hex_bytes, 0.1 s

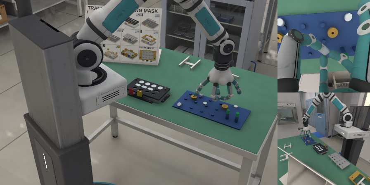R 338 852 1228, 5 100 0, 0 0 -100, 23, tips 0 -20 133, 94 -30 143, 12 16 133, -12 16 133, -93 -31 143. Base. Camera 919, 0 56 83, 100 1 0

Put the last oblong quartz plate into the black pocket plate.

7887AE7E08217E85D4F34800800800800800800800800800800800800800800800800800800
